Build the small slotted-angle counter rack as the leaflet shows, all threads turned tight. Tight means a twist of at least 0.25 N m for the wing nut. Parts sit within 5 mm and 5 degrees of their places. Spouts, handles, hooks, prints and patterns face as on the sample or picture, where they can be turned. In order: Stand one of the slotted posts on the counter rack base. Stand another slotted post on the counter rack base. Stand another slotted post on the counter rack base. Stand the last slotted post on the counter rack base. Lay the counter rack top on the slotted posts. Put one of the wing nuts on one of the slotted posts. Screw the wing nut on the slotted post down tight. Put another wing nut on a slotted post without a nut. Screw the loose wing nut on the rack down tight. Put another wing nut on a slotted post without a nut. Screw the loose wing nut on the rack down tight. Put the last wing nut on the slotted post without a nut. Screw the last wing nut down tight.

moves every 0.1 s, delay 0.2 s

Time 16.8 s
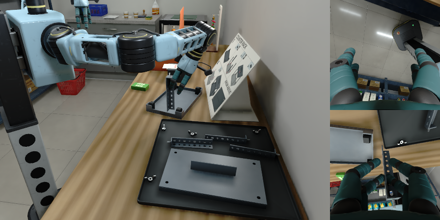C529 R511600467460592505472493404015t519484631i519515631m481507629r481493628e481549407 L396561580500600500513500401111t519566631i519434631m481434631r481566631e326532598

R496496508510440482500
R496496509507439483500
R496497509504439484500
R496496509500438484500
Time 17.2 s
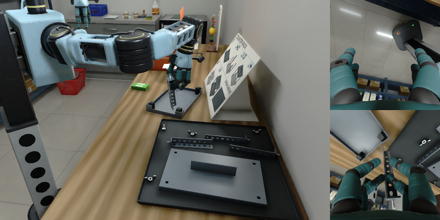C529 R510598470481598500549510413015t519484631i519515631m481507629r481493628e480548405 L396561580500600500513500401111t519566631i519434631m481434631r481566631e326532598

R496497509497438484500
R496498509494438485500
R496499509491438486500e501496502
R496500509487439487500
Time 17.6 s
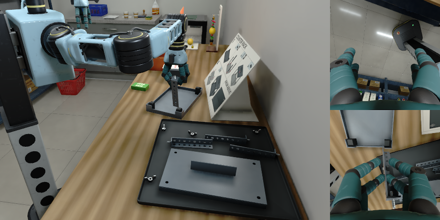C529 R510598473499600496592499460015t519484631i519515631m481507629r481493628e480548405 L396561580500600500513500401111t519566631i519434631m481434631r481566631e326532598

R496501508484440487500
R496504507480441488500
R497505506478443489500
R497506504478450490500
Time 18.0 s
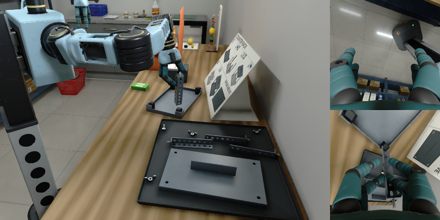C529 R509598476524597492589482541015t519484631i519515631m481507629r481493628e480547406 L396561580500600500513500401111t519566631i519434631m481434631r481566631e326532598

R497505502481459492500
R498503500487474495500
hold
hold
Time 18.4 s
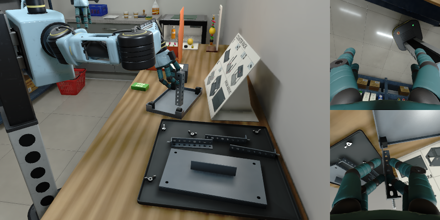C529 R509600478542590488547490588015t519484631i519515631m481507629r481493628e481547408 L396561581500600500513500401111t519566631i519434631m481434631r481566631e326532598

hold
hold
R500504497503501501500
R501508494505502501500
